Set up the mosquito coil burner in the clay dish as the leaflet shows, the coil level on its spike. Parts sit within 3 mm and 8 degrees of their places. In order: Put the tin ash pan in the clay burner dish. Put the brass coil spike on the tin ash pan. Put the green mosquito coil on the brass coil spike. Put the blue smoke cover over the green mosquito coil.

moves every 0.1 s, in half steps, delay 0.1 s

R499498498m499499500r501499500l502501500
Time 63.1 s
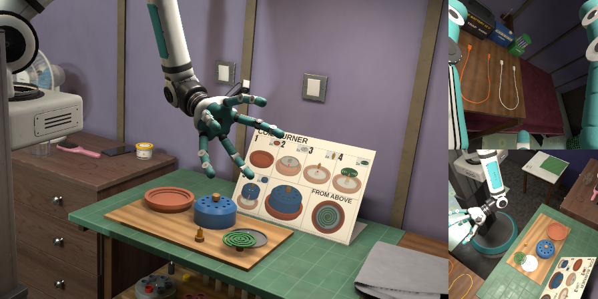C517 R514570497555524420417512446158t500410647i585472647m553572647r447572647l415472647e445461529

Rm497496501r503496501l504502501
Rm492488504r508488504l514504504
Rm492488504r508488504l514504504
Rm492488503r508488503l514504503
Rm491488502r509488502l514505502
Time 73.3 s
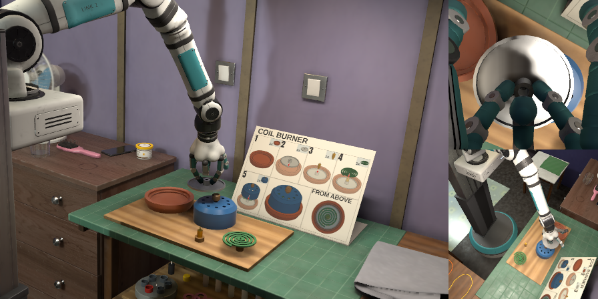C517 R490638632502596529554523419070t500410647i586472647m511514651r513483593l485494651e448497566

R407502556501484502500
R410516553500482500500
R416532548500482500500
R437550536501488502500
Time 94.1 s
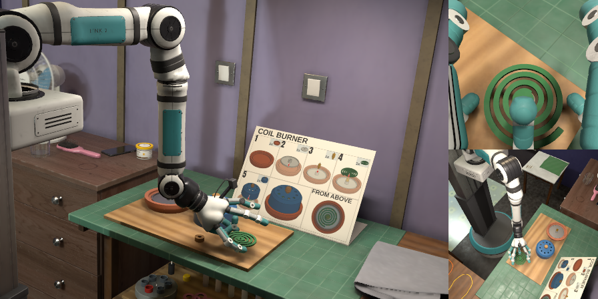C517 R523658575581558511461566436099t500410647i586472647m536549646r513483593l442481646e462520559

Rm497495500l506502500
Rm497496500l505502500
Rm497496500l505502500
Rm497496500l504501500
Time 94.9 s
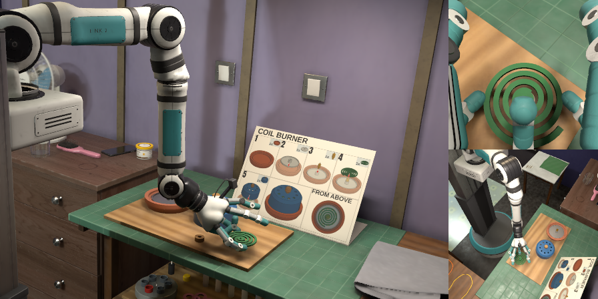C517 R523658575581558511461566436094t500410647i586472647m532544647r513483593l449483647e462520559

R497472499499500498500
R494454505
R489442514
R478430528
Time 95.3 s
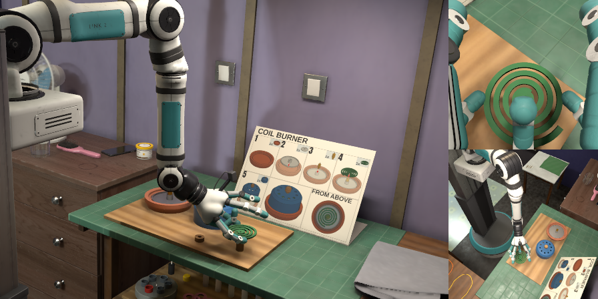C517 R523651576581558511462566435094t500410647i586472647m532544647r513483593l449483647e461515560

R463428544
R448444564
R438466580
R430484588
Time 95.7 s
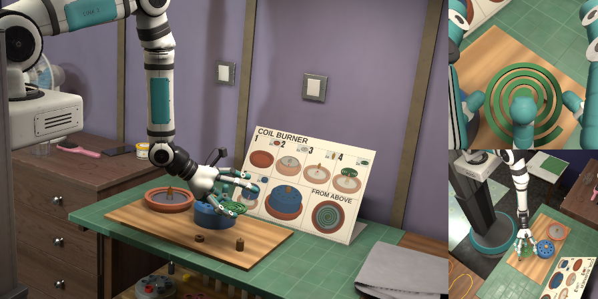C517 R514638587581558511462566435094t500410647i586472647m532544647r513483593l449483647e452503565

R429492590
R430498588
R432498587
R432498587
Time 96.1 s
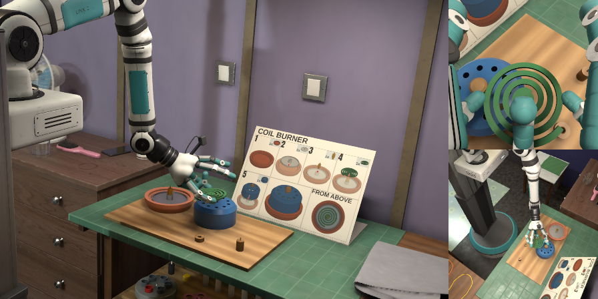C517 R497637609581557510462566435094t500410647i586472647m532544647r513483593l449483647e434503578

R430498588
R430500588
R432500587
R432502587
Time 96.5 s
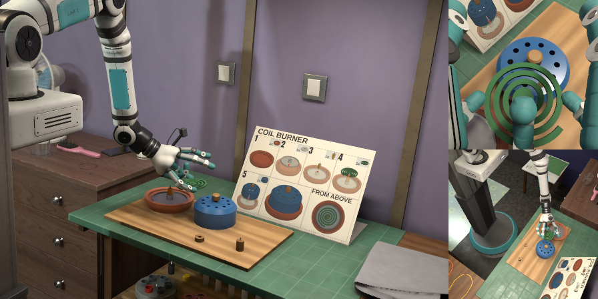C517 R482637628581557510462566435094t500410647i586472647m532544647r513483593l449483647e420506585

R433508584
R442520575
R452530562
R467534542
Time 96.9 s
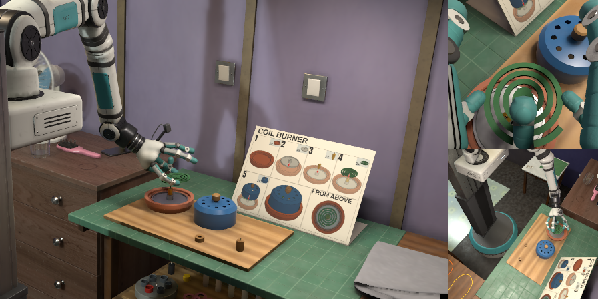C517 R471641643581557510462566435094t500410647i586472647m532544647r513483593l449483647e412513589

R481528525
R494516507
hold
R501498497
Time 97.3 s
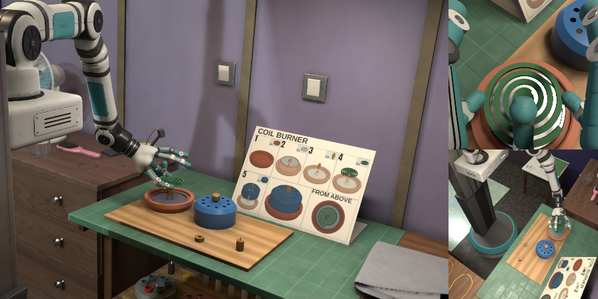C517 R467646648581557510462566435094t500410647i586472647m532544647r513483593l449483647e408521591

hold
hold
R501498497502500504500
R503500496501500506500
R503500496501500506500
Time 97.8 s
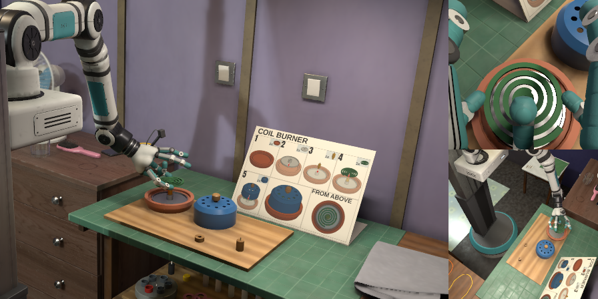C517 R467646648580559511461566436094t500410647i586472647m532544647r513483593l449483647e408521590

R502502495501500506500
R502502495501500506500
R502504495501500506500
R503508496
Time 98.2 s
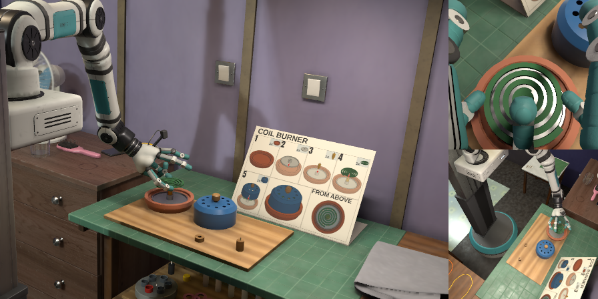C517 R467647647578562511458564436094t500410647i586472647m532544647r513483593l449483647e409520590

R501514497
R499516498
R499512498
R501506497
